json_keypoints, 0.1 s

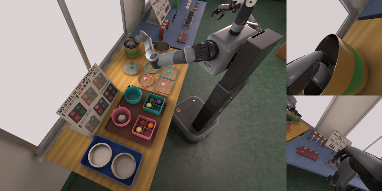R 468 -419 236, 24 8 -97, 91 34 25, 26, tips 17 17 123, 26 76 125, 6 43 74, -13 41 66. L 691 376 36, -12 23 -97, -88 -48 0, 31, tips 16 -13 123, 26 -78 125, 6 -44 71, -13 -40 63. Base. Camera -352 895 1026, 47 -29 -83, -54 -84 -1
{"right": {"points": [440.0, -428.5, 352.7, 447.4, -426.9, 230.7, 489.0, -411.1, 242.1], "thumb": [16.9, 17.3, 123.2], "index": [26.2, 76.1, 125.0], "middle": [5.6, 43.3, 74.4], "ring": [-13.1, 40.6, 66.5]}, "left": {"points": [705.7, 349.0, 151.7, 668.8, 363.9, 35.6, 713.3, 388.5, 35.8], "thumb": [16.2, -13.3, 123.5], "index": [26.3, -77.6, 124.9], "middle": [5.6, -43.6, 71.0], "ring": [-13.2, -40.3, 63.3]}, "base": [0.0, 0.0, 0.000]}

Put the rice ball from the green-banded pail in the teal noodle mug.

{"right": {"points": [439.8, -428.3, 352.9, 447.1, -426.7, 231.0, 488.9, -410.8, 242.4], "thumb": [17.0, 17.1, 123.2], "index": [26.1, 76.2, 125.0], "middle": [5.6, 43.4, 74.2], "ring": [-13.2, 40.6, 66.6]}, "left": {"points": [705.8, 348.7, 152.1, 675.9, 367.5, 36.1, 706.5, 384.4, 36.1], "thumb": [17.3, -25.5, 122.4], "index": [25.4, -66.3, 123.7], "middle": [5.6, -43.6, 68.0], "ring": [-13.2, -40.3, 60.9]}}
